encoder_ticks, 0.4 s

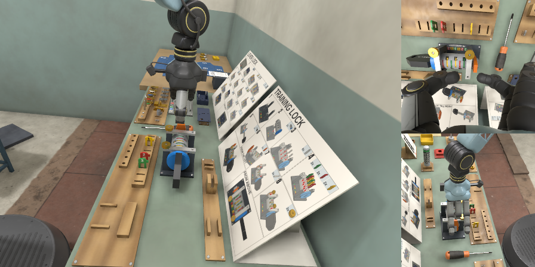R joints 9 38 19 99 -17 45 -62, 744 58 145, 1 0 -100, 18 98 0, 35, tips 0 -30 158, 30 121 161, 0 28 160, -30 121 160. Torso joints 518. Camera 637 -550 487, 24 80 -54, 97 -21 12
2151,2485,2264,3177,1858,2557,1346,35,0,-30,158,30,121,161,0,28,160,-30,121,160,518

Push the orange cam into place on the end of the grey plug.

2212,2413,2283,3202,1884,2604,1288,58,0,-41,166,30,124,157,0,40,169,-30,126,156,518
